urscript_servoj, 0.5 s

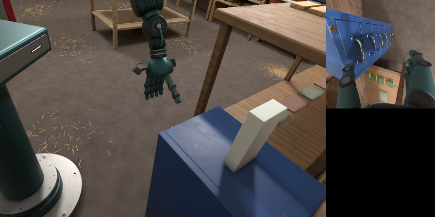R joints -36 62 103 26 9 -104, 562 214 96, 31 -31 -90, -63 64 -44, 126, tips 0 -76 144, 35 74 147, 12 74 147, -12 74 147, -35 74 147. Camera 591 -432 567, -3 77 -64, 98 14 13
servoj([-0.6239, 1.0854, 1.8018, 0.4505, 0.1597, -1.8232])
rq_move(0)
set_thumb([0.000, -0.076, 0.144])
set_index([0.035, 0.074, 0.147])
set_middle([0.012, 0.074, 0.147])
set_ring([-0.012, 0.074, 0.147])
set_little([-0.035, 0.074, 0.147])

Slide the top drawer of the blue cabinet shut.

halt
